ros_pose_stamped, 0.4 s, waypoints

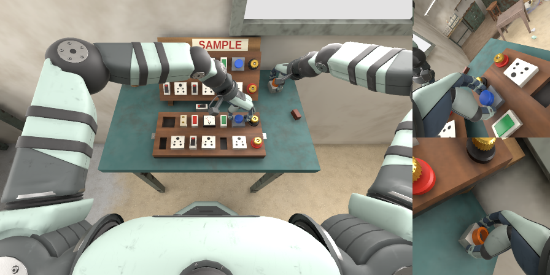R 632 -280 29, 0 0 -100, 98 18 0, 40, tips 13 12 104, 20 65 105, 6 65 105, -8 33 55. L 454 -114 55, -4 1 -100, 1 100 1, 37, tips 13 -14 104, 20 -64 105, 5 -64 105, -8 -34 52. Base. Head 0 63. Camera 118 -2 569, 45 0 -89, 0 -100 0
right_pose: {position: {x: 0.6322, y: -0.2799, z: 0.0289}, orientation: {x: 0.641, y: 0.768, z: -0.001, w: 0.002}}
right_gripper: {position: 0.0397}
right_thumb: {thumb_x: 0.0125, thumb_y: 0.0125, thumb_z: 0.1043}
right_index: {index_x: 0.0197, index_y: 0.0648, index_z: 0.1052}
right_middle: {middle_x: 0.0056, middle_y: 0.0648, middle_z: 0.1052}
right_ring: {ring_x: -0.0082, ring_y: 0.0334, ring_z: 0.0548}
left_pose: {position: {x: 0.4535, y: -0.1138, z: 0.0548}, orientation: {x: -0.004, y: -1.000, z: -0.006, w: 0.022}}
left_gripper: {position: 0.0370}
left_thumb: {thumb_x: 0.0125, thumb_y: -0.0142, thumb_z: 0.1042}
left_index: {index_x: 0.0199, index_y: -0.0639, index_z: 0.1055}
left_middle: {middle_x: 0.0047, middle_y: -0.0637, middle_z: 0.1049}
left_ring: {ring_x: -0.0082, ring_y: -0.0337, ring_z: 0.0522}
base: {forward: 0.0000, left: 0.0000, turn_left: 0.000}
head: {pan: -0.001, tilt: 1.100}

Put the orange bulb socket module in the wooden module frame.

right_pose: {position: {x: 0.6330, y: -0.2795, z: 0.0485}, orientation: {x: 0.641, y: 0.768, z: -0.002, w: 0.001}}
right_gripper: {position: 0.0239}
right_thumb: {thumb_x: 0.0145, thumb_y: 0.0379, thumb_z: 0.0983}
right_index: {index_x: 0.0186, index_y: 0.0528, index_z: 0.1031}
right_middle: {middle_x: 0.0047, middle_y: 0.0528, middle_z: 0.1019}
right_ring: {ring_x: -0.0082, ring_y: 0.0334, ring_z: 0.0513}
left_pose: {position: {x: 0.4500, y: -0.1096, z: 0.0686}, orientation: {x: 0.007, y: -1.000, z: -0.007, w: 0.023}}
left_gripper: {position: 0.0475}
left_thumb: {thumb_x: 0.0125, thumb_y: -0.0080, thumb_z: 0.1047}
left_index: {index_x: 0.0199, index_y: -0.0705, index_z: 0.1055}
left_middle: {middle_x: 0.0053, middle_y: -0.0706, middle_z: 0.1053}
left_ring: {ring_x: -0.0086, ring_y: -0.0338, ring_z: 0.0550}
base: {forward: 0.0000, left: -0.0001, turn_left: 0.000}
